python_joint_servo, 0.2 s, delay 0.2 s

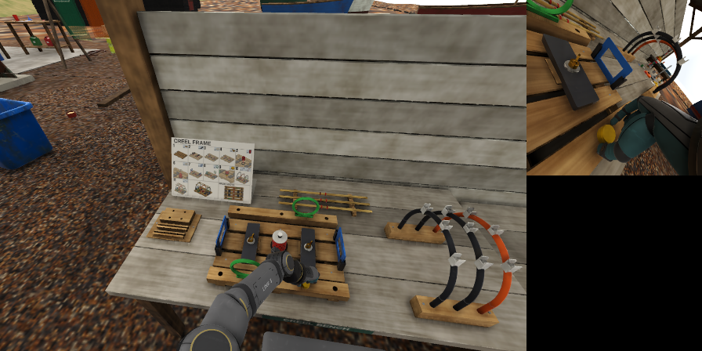R joints -97 73 -64 127 50 38 72, 359 68 68, 0 0 -100, 32 -95 0, 22, tips 12 15 104, 13 63 105, 6 37 56. Torso joints 574. Base. Camera 23 171 815, 75 10 -65, 13 -99 0
arm.servo_j([-1.685, 1.276, -1.109, 2.225, 0.874, 0.671, 1.264])
arm.gripper.move(0.022)
arm.move_thumb(0.012, 0.015, 0.104)
arm.move_index(0.013, 0.063, 0.105)
arm.move_middle(0.006, 0.037, 0.056)
torso.move(0.574)
base.move(0.000, 0.000, 0.000)

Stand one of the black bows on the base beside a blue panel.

arm.servo_j([-1.701, 1.258, -1.140, 2.237, 0.853, 0.688, 1.260])
arm.gripper.move(0.023)
arm.move_thumb(0.013, 0.015, 0.104)
arm.move_index(0.013, 0.064, 0.105)
arm.move_middle(0.005, 0.037, 0.063)
